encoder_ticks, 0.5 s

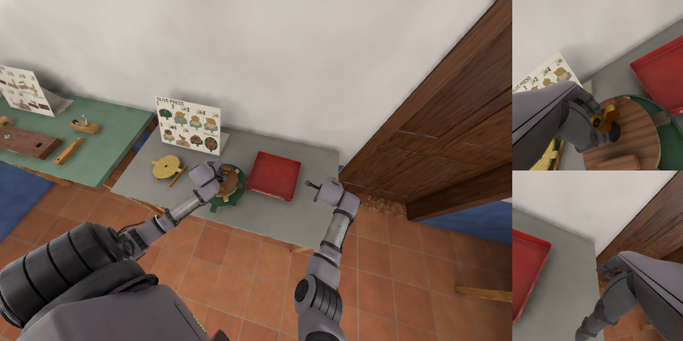R joints 34 -17 55 159 53 -168, 646 10 186, 0 0 -100, 100 0 0, 96, tips 15 -12 123, 26 105 124, 5 106 125, -16 106 122, -40 102 103. L joints -17 25 108 -4 -65 52, 387 446 176, 0 -1 -100, -79 -62 0, 26, tips 15 -26 124, 22 -66 125, 5 -67 125, -11 -40 60, -27 -38 55. Torso joints 703. Base. Camera 209 43 948, 36 32 -88, 66 -75 0
2432,1857,2673,3857,2656,136,96,15,-12,123,26,105,124,5,106,125,-16,106,122,-40,102,103,1858,2334,3282,2001,1307,2644,26,15,-26,124,22,-66,125,5,-67,125,-11,-40,60,-27,-38,55,703,0,0,2048

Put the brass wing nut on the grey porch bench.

2434,1857,2671,3857,2655,136,96,15,-12,123,26,105,124,5,106,125,-16,106,122,-40,102,103,1956,2234,3258,1834,1074,2856,9,20,-66,105,20,-42,116,5,-45,115,-12,-42,56,-27,-40,51,703,0,0,2048
